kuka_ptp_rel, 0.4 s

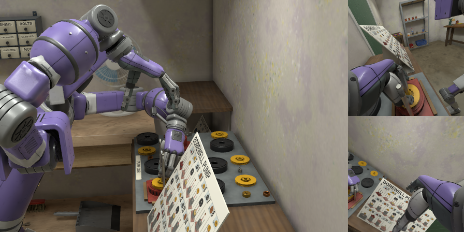R joints 36 122 50 113 118 -89 45, 379 -243 393, 0 0 -100, 100 0 0, 96, tips 15 -12 123, 21 106 124, 4 106 125, -13 107 122. L joints 113 42 -77 106 118 -66 -22, 418 17 86, -35 -10 -93, -8 99 -8, 44, tips 14 -17 124, 24 -76 126, 7 -76 126, -10 -40 66. Torso joints 297. Base. Camera 344 -1233 707, 9 94 -33, 99 -10 -3

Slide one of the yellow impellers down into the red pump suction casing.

L: PTP_REL {A1 8.47, A2 -1.38, A3 3.70, A4 -2.00, A5 6.24, A6 -5.91, A7 5.04}
L: GRIP(49.3)
L: SET_thumb({thumb_x 0.6, thumb_y 2.2, thumb_z 1.0})
L: SET_index({index_x 0.0, index_y -2.9, index_z 0.0})
L: SET_middle({middle_x 0.0, middle_y -2.8, middle_z -0.1})
